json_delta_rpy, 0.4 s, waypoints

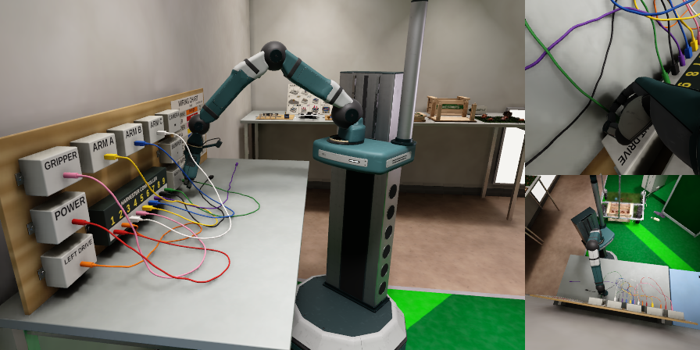R 517 -382 42, -22 -58 -78, 68 48 -55, 0, tips 17 37 106, 19 53 109, 7 45 64. Base. Camera 1203 758 491, -65 -69 -31, -73 69 -1

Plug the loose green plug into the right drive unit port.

{"arm": {"position": {"x": 3.1, "y": -3.7, "z": -0.1}, "rotation": {"roll": 0.0, "pitch": -0.1, "yaw": 0.0}, "thumb": {"thumb_x": 0.6, "thumb_y": 3.5, "thumb_z": -1.4}, "index": {"index_x": 0.6, "index_y": -4.2, "index_z": -2.5}, "middle": {"middle_x": 0.0, "middle_y": 0.1, "middle_z": -0.6}}}
